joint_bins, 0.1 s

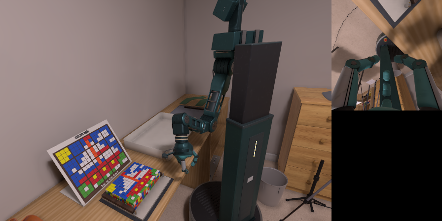R joints -108 22 101 20 -99 159, -85 378 871, 5 -21 -98, 75 -64 17, 40, tips 0 -28 153, 25 14 153, -24 14 152. Torso joints 663. Base. Camera -641 738 1443, 84 -40 -38, -45 -89 -7

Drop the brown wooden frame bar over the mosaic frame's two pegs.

128 128 128 128 128 128 70 128 128 128 128 128 128 128 128 128 128 128 128 128
